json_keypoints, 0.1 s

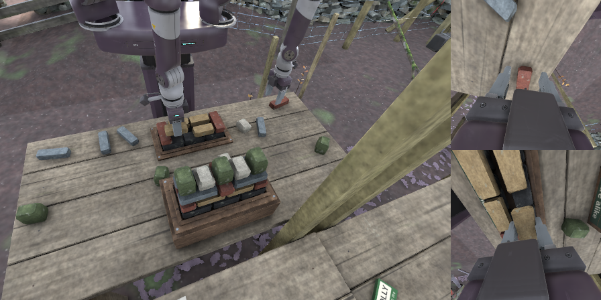R 304 -5 901, 0 0 -100, 100 7 0, 39. L 153 450 871, 0 -2 -100, -95 -31 1, 61. Base. Camera 877 -15 1513, -57 21 -79, 24 97 8
{"right": {"points": [303.4, -4.1, 1021.4, 274.1, -6.6, 901.4, 333.0, -2.6, 901.5]}, "left": {"points": [153.3, 452.4, 990.6, 114.5, 437.9, 870.9, 191.6, 463.0, 870.3]}, "base": [0.0, 0.0, 0.000]}

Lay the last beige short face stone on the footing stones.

{"right": {"points": [299.9, 16.5, 1015.8, 275.4, 12.8, 895.8, 324.8, 18.8, 895.8]}, "left": {"points": [139.0, 492.0, 980.4, 101.0, 477.8, 860.4, 177.4, 504.9, 860.4]}, "base": [0.0, -0.1, 0.000]}
